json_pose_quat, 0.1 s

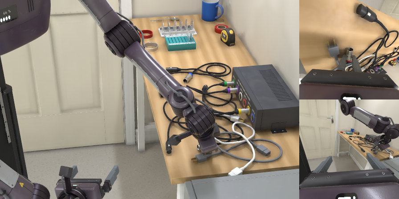R 412 -44 110, -34 93 -14, 91 36 22, 110. L 541 325 24, -16 54 -82, -71 51 48, 17. Camera 1126 -755 992, -50 67 -55, 80 60 0
{"right": {"position": [0.412, -0.044, 0.110], "rotation": [0.490, -0.362, -0.664, -0.433], "gripper": 0.110}, "left": {"position": [0.541, 0.325, 0.024], "rotation": [0.041, -0.396, 0.869, 0.293], "gripper": 0.017}}

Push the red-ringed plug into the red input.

{"right": {"position": [0.411, -0.044, 0.110], "rotation": [0.489, -0.362, -0.665, -0.433]}, "left": {"position": [0.537, 0.329, 0.025], "rotation": [0.075, -0.415, 0.878, 0.228], "gripper": 0.015}}
